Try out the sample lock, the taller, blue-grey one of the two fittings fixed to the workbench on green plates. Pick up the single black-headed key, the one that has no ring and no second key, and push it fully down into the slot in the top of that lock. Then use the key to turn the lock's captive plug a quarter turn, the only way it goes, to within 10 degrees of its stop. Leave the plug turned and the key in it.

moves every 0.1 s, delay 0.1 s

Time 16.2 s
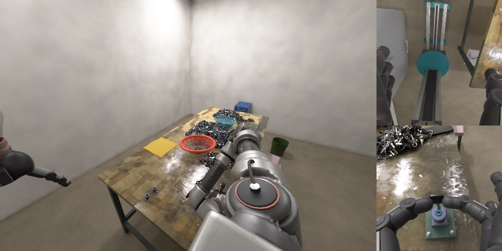C527 R549664374549548573583499445011t500483630i523576646m500511631r477576646e560575373 L400581305500600500554500584126t500576645i523426647m500426647r477426647e386535223

hold
hold
hold
R500505500503501498500
R499510499506501497500
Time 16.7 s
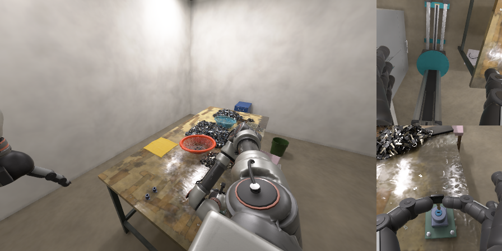C527 R549665374550547573583499444011t500483630i523577646m500512631r477577646e560575373 L400581305500600500554500584126t500576645i523426647m500426647r477426647e386535223

R498510499
R499508500
R501505500
R501503500
hold
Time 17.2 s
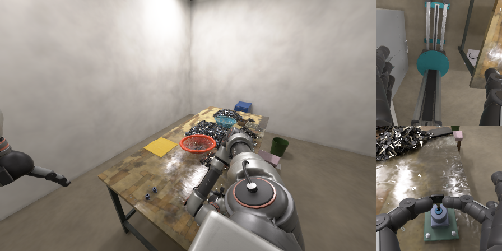C527 R549669374551543575583499444011t500483630i523577646m500512631r477577646e553580374 L400581305500600500554500584126t500576645i523426647m500426647r477426647e386535223

hold
hold
R500499499
R500498498
hold
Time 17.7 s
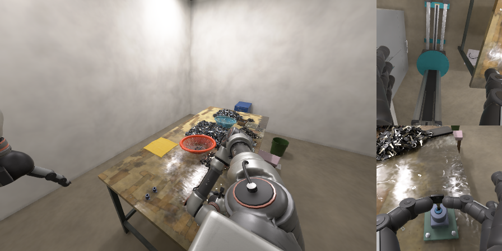C527 R549669374551543574583499444011t500483630i523577646m500512631r477577646e553580374 L400581305500600500554500584126t500576645i523426647m500426647r477426647e386535223

hold
hold
R500501501
R500502502
R500502501
hold
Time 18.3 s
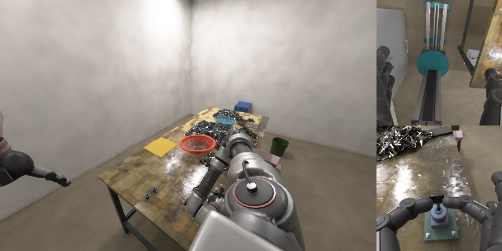C527 R549669374551543574583499444011t500483630i523577646m500512632r477577646e553580374 L400581305500600500554500584126t500576645i523426647m500426647r477426647e386535223

hold
hold
R500503502
R500505503
hold
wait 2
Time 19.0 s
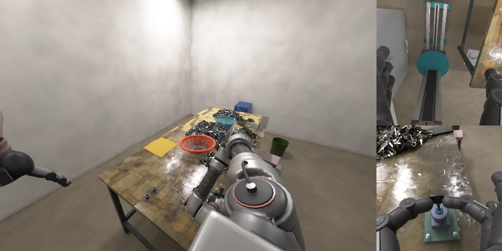C527 R549670375551543574583499444011t500483630i523577646m500512632r477577646e552581374 L400581305500600500554500584126t500576645i523426647m500426647r477426647e386535223

R500501500
R500502500
hold
hold
hold
R500503500
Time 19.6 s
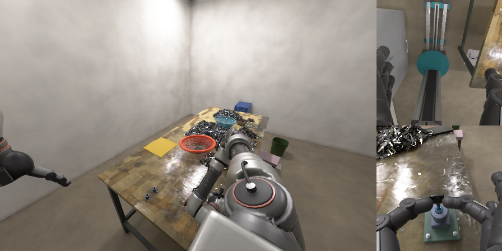C527 R549671375551543574583499444011t500483630i523577646m500512632r477577646e552582374 L400581305500600500554500584126t500576645i523426647m500426647r477426647e386535223

R500506499
R500507499
R500506500
R500506500
R500505500
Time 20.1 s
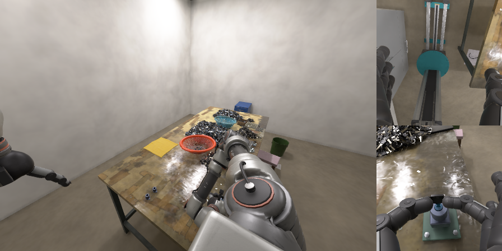C527 R549674375551543574583499444011t500483630i523577646m500512632r477577646e550583374 L400581305500600500554500584126t500576645i523426647m500426647r477426647e386535223

R500505500
R500505500t500510493i500501500m500486492r500500499
R500505500t500512492m500484490
R500504500t500513491m500482488
Rt500514490m500479486r500501500
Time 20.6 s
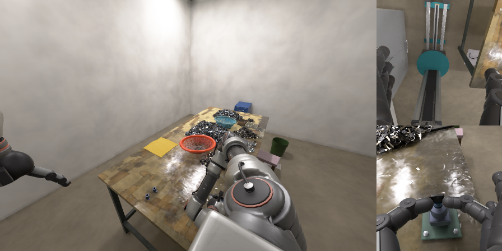C527 R549676375551543575583499444011t500483629i523578645m500512632r477577645e548585374 L400581305500600500554500584126t500576645i523426647m500426647r477426647e386535223

Rt500515489m500477484
Rt500516489m500476483
hold
hold
R500501500
R500502500
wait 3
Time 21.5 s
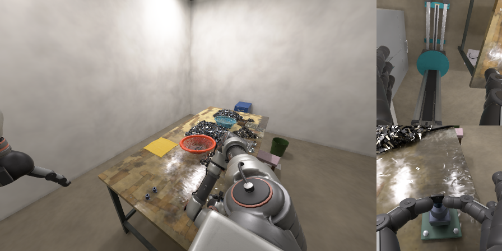C527 R549677375551543575583499444011t500483629i523578645m500512632r477578645e548586374 L400581305500600500554500584126t500576645i523426647m500426647r477426647e386535224

R500503500
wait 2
R500502501500503500500
R500501501500507500500
R499501501499511500500
R499501501499513500500
R499501501500514500500
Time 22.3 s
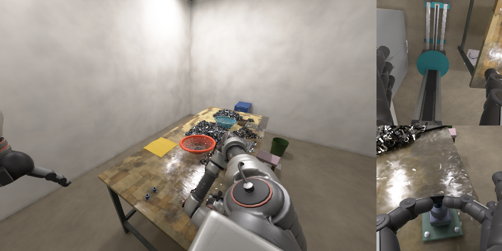C527 R549676375558543569577499436011t500483629i523578646m500512632r477578645e548585374 L400581305500600500554500584126t500576645i523426647m500426647r477426647e386535223

R499501501500515500500
R499501501500515500500
R500501501500514500500
R500501501500514500500
R500501501500515500500
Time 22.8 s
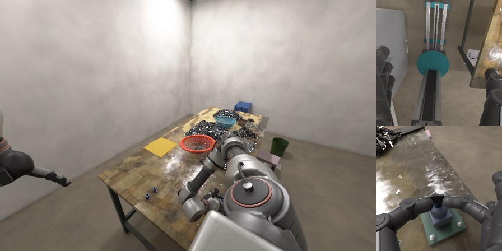C527 R549676375575543551557499418011t500483629i523578646m500512632r477578645e547586374 L400581305500600500554500584126t500576645i523426647m500426647r477426647e386535223

R500501501500515500500
R500501501500514500500
R500501501500514500500
R500501501500515500500
R500501501500515500500e497499501
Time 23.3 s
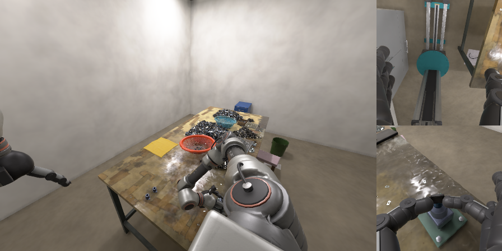C527 R548676375586543529533499406011t500483629i523578646m500512632r477578645e547586374 L400581305500600500554500584126t500576645i523426647m500426647r477426647e386535223

R500501501500514500500
R500501501500514500500
R500501501500515500500
R501501501500515500500
R501501501500514500500
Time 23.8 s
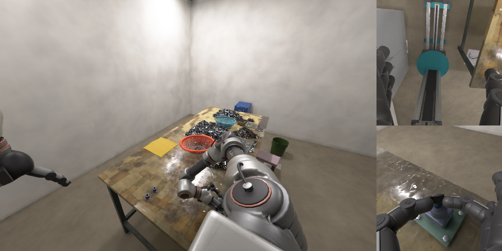C527 R548676375590542505506499400011t500483629i523578646m500512632r477578645e546586374 L400581305500600500554500584126t500576645i523426647m500426647r477426647e386535223

R501501501500514500500
R501501501500514500500
R501501501500514500500
R501501501500515500500
R501501501500515500500
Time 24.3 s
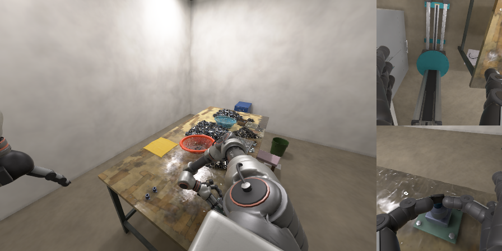C527 R548676375589542481479499402011t500483629i523578646m500512632r477578645e547587374 L400581305500600500554500584126t500576645i523426647m500426647r477426647e386535223

R501501500500514501500
R501501500500514500500
R501501501500515500500
R502501500500515500500
R502501500500514500500t500515490m500475481
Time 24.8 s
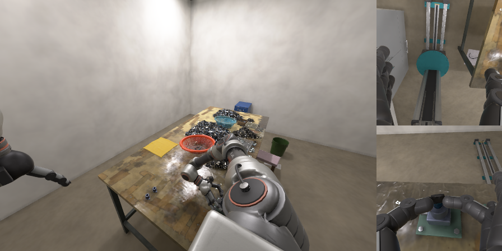C527 R548676375580542457453499412011t500483629i523578646m500512632r477578645e548588373 L400581305500600500554500584126t500576645i523426647m500426647r477426647e386535223

R502501500500514500500
R502501500500514500500
R502501500500511500500
R501502500500508500500
hold
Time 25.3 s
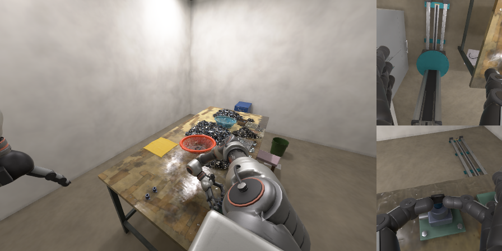C527 R548676375567542439433499426011t500483629i523578646m500512632r477578645e549590372 L400581305500600500554500584126t500576645i523426647m500426647r477426647e386535223

R501502499
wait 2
R501501499t500508496m500486492
R500500500t500499500m500499500
Rm500501500
Rt500498500m500502500
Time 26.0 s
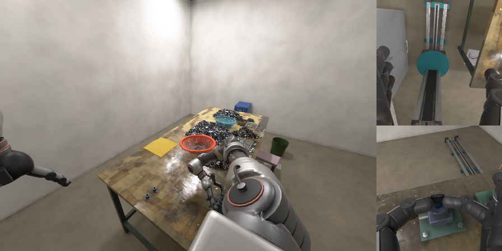C527 R548676375565542437430499428011t500483629i523578646m500512632r477578645e550590372 L400581305500600500554500584126t500576645i523426647m500426647r477426647e386535223

Rt500497500m500503500
R500498500t500496500i500502499m500504500r500502499
R500490500t500492500i500513493m500509499r500513493
R500481500t500488500i500514492m500513499r500516491
R499472501t500491500i500514492m500511499r500518488
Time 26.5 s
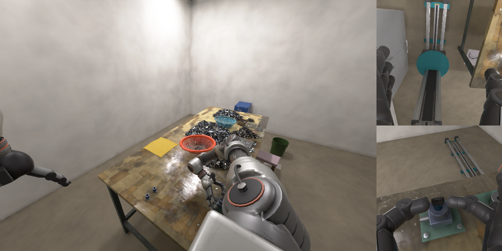C527 R548673375565543437431499428024t500477629i523585642m500519632r477585642e551589372 L400581305500600500554500584126t500576645i523426647m500426647r477426647e387535223

R497466502t500495500i500511492r500513491
R496464504i500510492r500509493
R495465505i500508494
R495471505r500502498e506484501
R496480504i500502498e500484502
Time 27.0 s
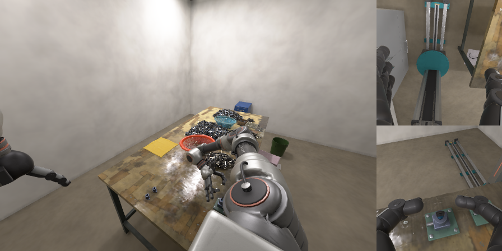C527 R546655377565543437431499428040t500470628i523602630m500528631r477601630e558579373 L400581305500600500554500584126t500576645i523426647m500426647r477426647e386535223

R498490502
Ri500502498
R500500500i500504497
hold
Ri500502498
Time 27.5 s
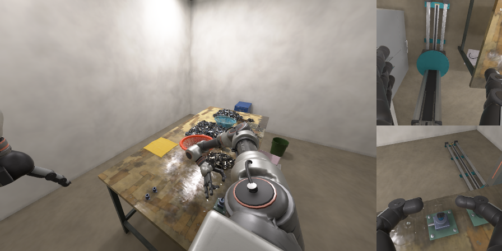C527 R545652378565542437431499428040t500470629i523602630m500528631r477602629e558575374 L400581305500600500554500584126t500576645i523426647m500426647r477426647e386535223

hold
hold
hold
hold
hold
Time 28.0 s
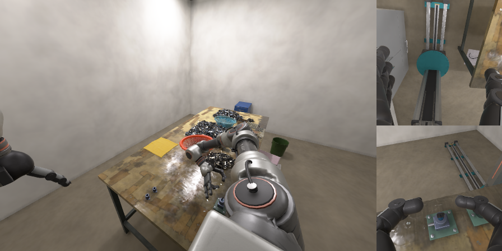C527 R545652378565542437430499428040t500470629i523603629m500528631r477602629e558575374 L400581305500600500554500584126t500576645i523426647m500426647r477426647e386535223

hold
hold
hold
hold
hold
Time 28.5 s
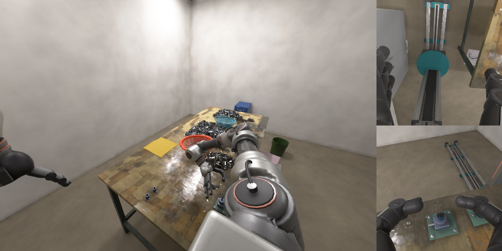C527 R545652378565542437430499428040t500470629i523603629m500528631r477602629e558575374 L400581305500600500554500584126t500576645i523426647m500426647r477426647e386535223

done
